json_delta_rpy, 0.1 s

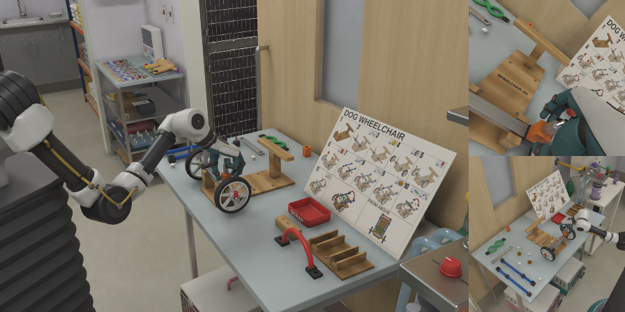R 526 -348 116, 1 0 -100, 85 -53 0, 36, tips 15 21 124, 24 71 126, 6 71 126, -10 41 59, -22 41 53. Base. Camera -450 -1059 734, 75 52 -42, 55 -83 -5

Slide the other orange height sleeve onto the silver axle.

{"arm": {"position": {"x": -0.3, "y": -0.2, "z": 2.0}, "grip": 0.36, "index": {"index_x": 0.0, "index_y": -0.9, "index_z": -0.9}, "little": {"little_x": 0.1, "little_y": -1.0, "little_z": 0.3}}}
